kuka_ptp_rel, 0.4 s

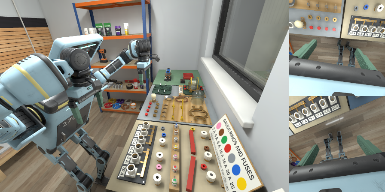R joints 156 34 -88 102 -54 105 -107, 409 -139 1174, 0 0 -100, 0 -100 0, 110. L joints 160 47 -102 93 -61 107 -133, 479 282 1157, 0 0 -100, 0 -100 0, 110. Torso joints 377. Base. Camera 777 -458 1461, -34 81 -47, 93 36 -6

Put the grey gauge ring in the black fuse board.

R: PTP_REL {A1 -0.01, A2 -0.20, A3 -0.03, A4 -0.15, A5 -0.02, A6 0.00, A7 0.02}
L: PTP_REL {A1 -0.06, A2 0.10, A3 -0.02, A4 -0.06, A5 -0.06, A6 0.00, A7 -0.16}
SET_base({forward 1.5, left 0.5, turn_left 0.80})
